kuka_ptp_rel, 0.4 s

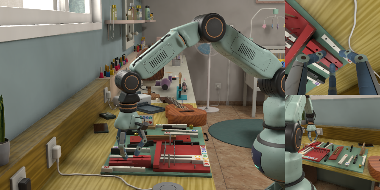R joints -25 41 75 -5 54 13, 525 251 70, 0 1 -100, 97 24 0, 39, tips 0 -27 147, 24 14 147, -24 14 147. Torso joints 196. Base. Camera 371 1483 521, 8 -98 -20, -100 -8 -1

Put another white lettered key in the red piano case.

PTP_REL {A1 -0.36, A2 2.71, A3 -5.56, A4 -0.16, A5 2.67, A6 -33.37}
